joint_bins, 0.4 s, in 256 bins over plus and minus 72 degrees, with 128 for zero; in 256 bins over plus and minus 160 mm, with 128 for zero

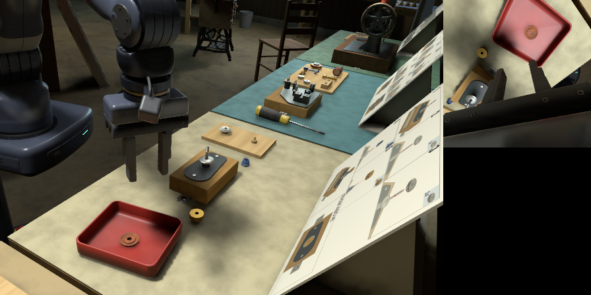R joints 29 38 69 0 72 -163, 507 -254 108, 1 -1 -100, -73 -69 0, 40. Torso joints 437. Camera 702 -700 424, -16 86 -49, 97 23 9

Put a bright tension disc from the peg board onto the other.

109 121 138 128 126 128 93 128
